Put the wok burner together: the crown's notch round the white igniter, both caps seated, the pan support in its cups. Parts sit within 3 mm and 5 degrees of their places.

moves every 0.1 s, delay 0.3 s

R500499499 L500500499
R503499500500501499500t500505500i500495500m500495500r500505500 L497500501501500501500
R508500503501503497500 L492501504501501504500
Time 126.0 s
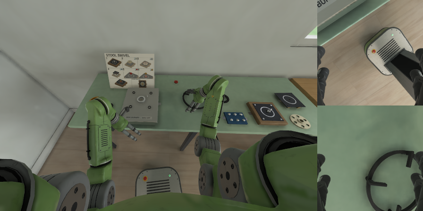C555 R551648364473591532513471595126t518426647i518574647m482574647r482426647e551630279 L450648310522597504579484441126t518574647i518426647m482426647r482574647e444615236

R519502507501506493500e500500501 L481502510503502509500e499508510
R530503512502509488500t500503500i500496500m500496500r500504500e501498502 L470502517505503514500e498512515
R543502516503512482500t500503500 L459501524506503519500
R553499518504514478500t500500501i500498500m500498500r500502500 L450498529507504524500
R560494518505514474500t500509502i500485503m500485503r500515503 L444494532508505528500
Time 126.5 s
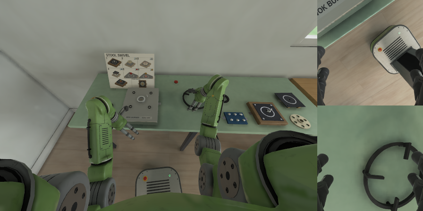C555 R558648367484593534518468593120t518432647i518568647m482568647r482432647e551629281 L443649315511599507579495439126t518574647i518426647m482426647r482574647e444617240

R563489517506513471500t500501500i500500499m500500499r500500499 L443488534509506529500
R563483515506510468500t500506501i500491502m500491502r500509502 L443481534509506530500
R561478513505507466500t500513501i500481501m500481501r500519501e499500504 L445476533509507531500e498506516
R558471511504504462500t500498499i500505499m500505499r500495499 L447470532508507532500
R555464510502501459500 L450465531507507533500
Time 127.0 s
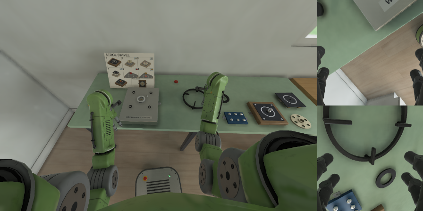C555 R587646375528587540521454586107t518437648i518560648m482560648r482440648e552628284 L418646330473594520568533434126t518574647i518426647m482426647r482574647e443621248

R546461511499497456500 L454459530507507535500
R536459514495494454500i500507498m500507498r500493498 L458455529506508536500
R521462517491490454500 L465450529504509538500
R507467520487486455500 L472445529503510540500
R493475524484484457500 L482444529501511543500e500504504
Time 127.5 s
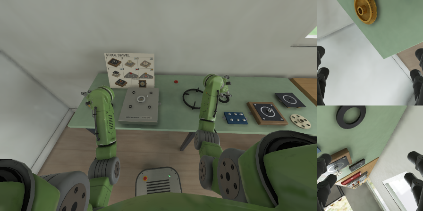C555 R616629381577549541487449585113t518435647i518564647m482564647r482436647e552629286 L391628347430562535529570434126t518574647i518426647m482426647r482574647e442624256

R482483528481483459500e497503497 L492444529498513545500e500506502
R473493531479482460500 L503452530494514546500e499509500
R466502532477480462500 L511461530492515546500
R459510533476479463500e499505496 L517476530488516546500e496518497
R453515533476479463500 L521490529484516544500
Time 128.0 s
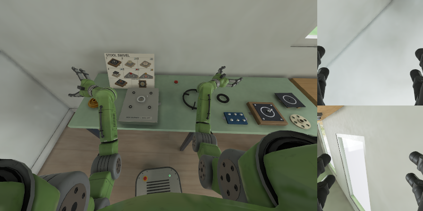C555 R615615394583500556444501583115t518435647i518565647m482565647r482435647e550632285 L380599363414504552464567435126t518574647i518426647m482426647r482574647e442627260

R448520530477479463500 L521506526480515542500
R444522528478478463500 L520517524477513541500
R442521524480477463500 L517525519475510541500
R439519520483476462500 L515527515475508541500
R437513514487476461500 L513529510477507542500
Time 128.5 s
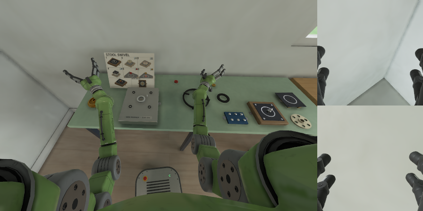C555 R589621414547486587446574541115t518435647i518565647m482565647r482435647e548633283 L391592380449464578418493444126t518574647i518426647m482426647r482574647e439633258

R435507509491476460500 L512529506478507543500e494504497
R436499503495476459500e499502501 L511527502480507543500e494499496
R437492498499475458500 L510523498482509544500
R441488492502476458500 L508522493484509544500
R445486489504477457500 L506519490486510544500
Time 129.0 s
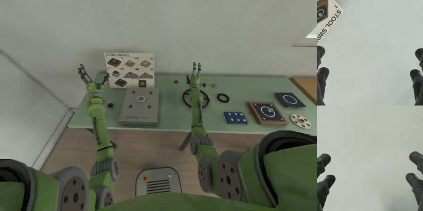C555 R560628422505490599493599510115t518435647i518565647m482565647r482435647e547634282 L398605386481473594442426467126t518574647i518426647m482426647r482574647e437637256

R452487486504478457500 L503516486487511545500
R459490485503480456500 L500513483487511545500
R472498486501484455500 L496510480487511545500
R488506488498488454500 L492510478487511545500
R505516490493492455500 L486510475486511544500
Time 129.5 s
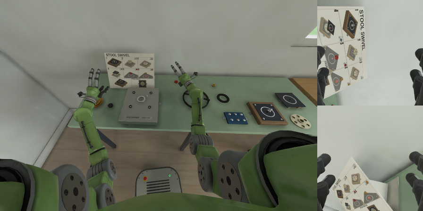C555 R529623417460503591563574525115t518435647i518565647m482565647r482435647e547633283 L402617381513498599520402496126t518574647i518426647m482426647r482574647e433637255

R520523491490497458500 L481511472483511544500
R527526491489500465500 L474513468480511542500
R527524491489502473500 L468516463477510540500
R521519492491502482500 L465520459474508535500
R514512494494502489500 L466523457472506529500
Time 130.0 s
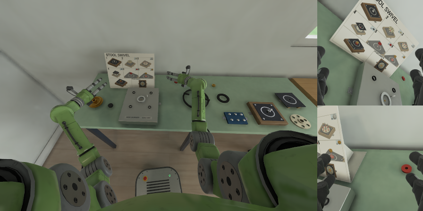C555 R531632412464541584593520530115t518435647i518565647m482565647r482435647e546629286 L395623370518533593580440506126t518574647i518426647m482426647r482574647e429634256

R508507496497501494500 L471523460474504521500
L479520466478502514500
L487515475484500509500
L493510483489500505500
L497505491494500502500
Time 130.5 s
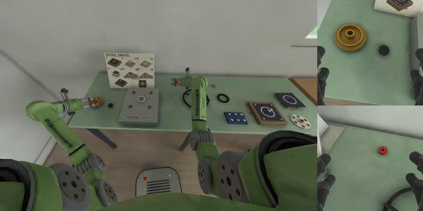C555 R539640409479557579596500526115t518435647i518565647m482565647r482435647e546628287 L377637348499576565599494508126t518574647i518426647m482426647r482574647e423628259

hold
hold
L501499499
R501499499
hold
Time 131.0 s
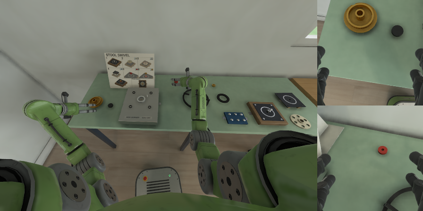C555 R539640410479557579596500526115t518435647i518565647m482565647r482435647e546628287 L374640343495582557600500509126t518574647i518426647m482426647r482574647e423628259

L501499499
R501499498 L502499499
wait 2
Li500501500m500501500r500499500
L499501503500498500500t500497501i500505502m500505502r500495502
L498505509500496500500t500499500i500501500m500501500r500499500
L496511519500493500500
L494516528500489501500
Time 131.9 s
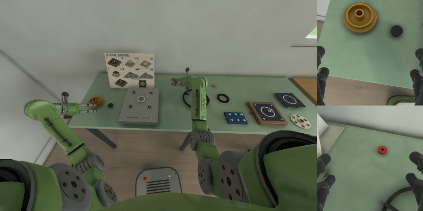C555 R539640409479557579596500526115t518435647i518565647m482565647r482435647e546628286 L375640343495582557600500509126t518574647i518426647m482426647r482574647e423628259

L492522535500486501500
L490524540501484501500
L490525543501484501500
L490525543501483501500
L491523540501484501500
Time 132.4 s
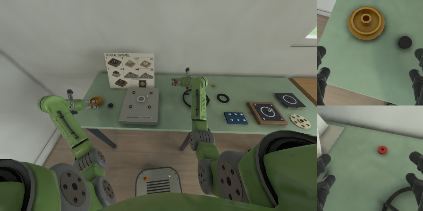C555 R539640409479557579596500526115t518435647i518565647m482565647r482435647e546628287 L372647354487582555597500523126t518573647i518427647m482427647r482573647e423628264

L492521536501486501500
L494517529501489501500
L495513522501491500500
L497508515501493500500
L498504509
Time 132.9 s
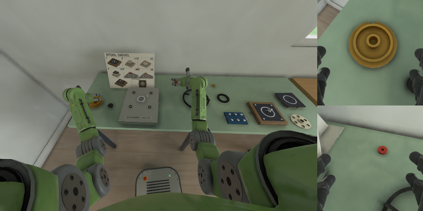C555 R539640409479557579596500526115t518435647i518565647m482565647r482435647e546628286 L367659375472582549587500549126t518573647i518427647m482427647r482573647e421625278

L499502503
hold
hold
L501499499500499500500
hold
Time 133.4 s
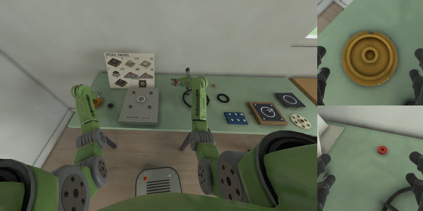C555 R539640409479557579596500526115t518435647i518565647m482565647r482435647e546628286 L364664383467582547582500557126t518573647i518427647m482427647r482573647e420622284

hold
L500503500
L498507502
L496514505
L495518507
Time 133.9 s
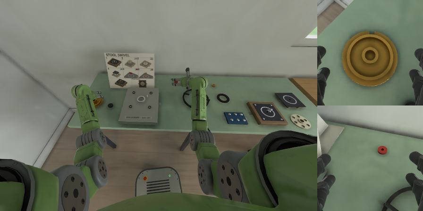C555 R539640409479557579596500526115t518435647i518565647m482565647r482435647e546628286 L365664383467582547581500558126t518573647i518427647m482427647r482573647e420622285

L496520505500501501500
L498518502
L499513500
L500507499
L501502499
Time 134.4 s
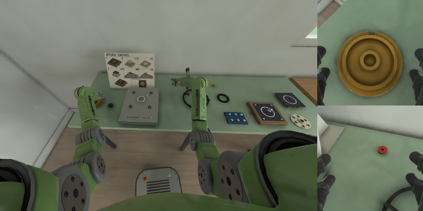C555 R539640409479557579596500526115t518435647i518565647m482565647r482435647e546628286 L363672386467582546582500558126t518573647i518427647m482427647r482573647e419621287

R501499499
hold
hold
Lt500494500i500506500m500505500r500495500
Lt500489500i500511500m500511500r500489500
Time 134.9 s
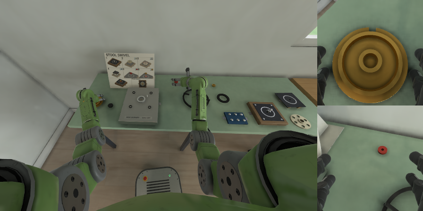C555 R539640409479557579596500526115t518435647i518565647m482565647r482435647e546628286 L362676386467582547582501557126t518573647i518427647m482427647r482573647e418621287

Lt500489500i500511500m500512500r500488500
Lt500491500i500511500m500511500r500488500
Lt500494500i500511500m500498500r500499500
Lt500495500i500511500r500500501
Lt500495500i500511500
Lt500494500i500511500
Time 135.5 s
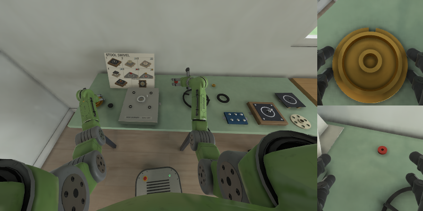C555 R539640409479557579596500526115t518435647i518565647m482565647r482435647e546628286 L362676386467582547582500557100t518559647i518443647m482436646r482565646e418621287

Lt500494500i500511500
R500499499 Lt500494500i500498500
Lt500495500r500499500
Lt500496500
Lt500502500i500511499m500511502r500489502
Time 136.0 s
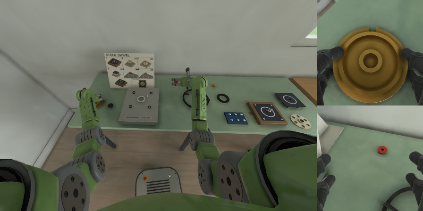C555 R539640409479557579596500526115t518435647i518565647m482565647r482435647e546628286 L362676386467582547582501557081t518551647i518455647m482433647r482566646e418621287

Lt500502500
Li500513499
Lt500499500i500510500m500511502r500488502
Lt500497500i500511499m500512502r500486502
Lt500496500i500512499m500513502r500484503
